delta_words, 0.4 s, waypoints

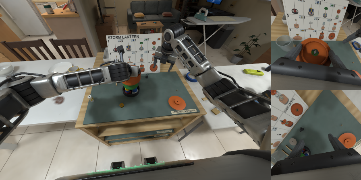R 165 347 462, 4 98 21, 89 6 -45, 82. L -31 321 411, 12 57 81, 99 0 -15, 91. Base. Head -6 51. Camera 1327, 0 78 63, 100 0 0

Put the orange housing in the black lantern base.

R right 0 L down 66 near 1 tipaway 0 close 10 B500500500
